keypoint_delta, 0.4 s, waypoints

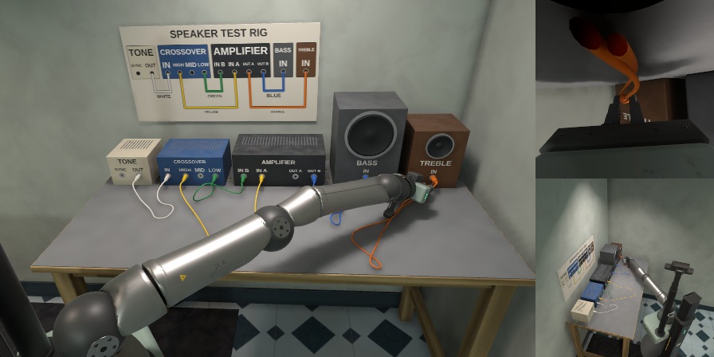R 466 593 961, 74 36 57, -61 0 80, 14. Base. Camera 1431, -1 49 87, 100 3 0

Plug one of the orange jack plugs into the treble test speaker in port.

R498498491490500513506500491 B500500501
